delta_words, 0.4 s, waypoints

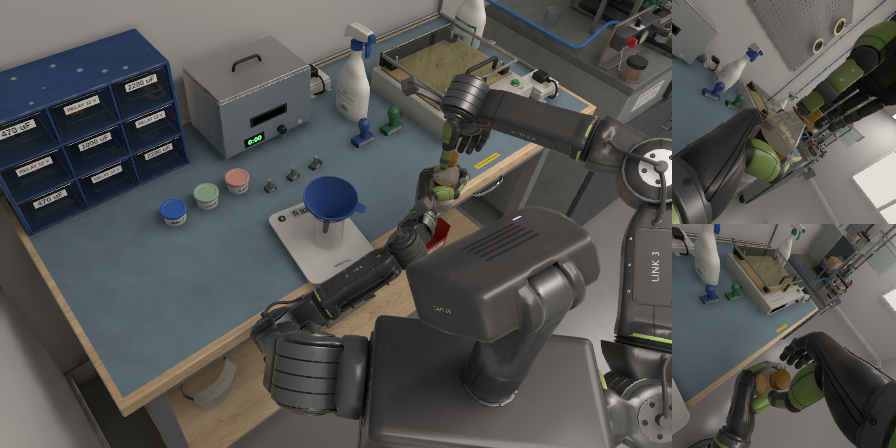R 262 741 825, -4 100 -3, 49 5 87, 51, tips 15 14 124, 21 79 126, 4 80 126, -12 80 121, -28 82 109. L 306 813 844, 90 -4 44, 44 9 -89, 0, tips 19 -39 118, 20 -50 120, 5 -41 118, -12 -49 120, -28 -60 109. Camera 1004, 4 76 65, 100 -5 0

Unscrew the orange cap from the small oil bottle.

R left 1 cw 25 tipright 1 close 1t500500500i500500500m500500500r500500500l500500500 L left 3 away 6 ccw 7t504462477i499518491m500500499r501502499l502503500
